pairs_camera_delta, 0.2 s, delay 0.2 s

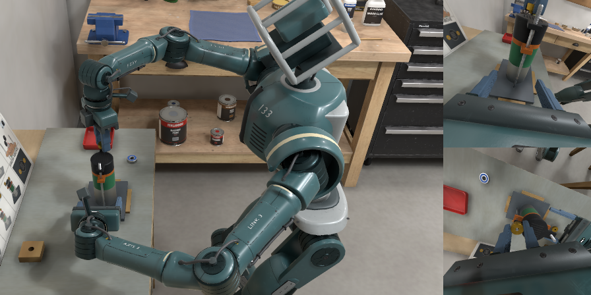R -312 -11 1280, -6 78 62, 60 53 -60, 25. L -312 142 1263, -10 -32 94, 99 0 11, 80. Base. Camera 988, 7 -79 -61

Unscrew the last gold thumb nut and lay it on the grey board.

R: position x=-1 y=+0 z=-1 rotation rx=-2.1 ry=+19.2 rz=+15.5 grip=+15 | L: position x=+0 y=+0 z=+0 | base forward=+0 left=+0 turn_left=+0.0
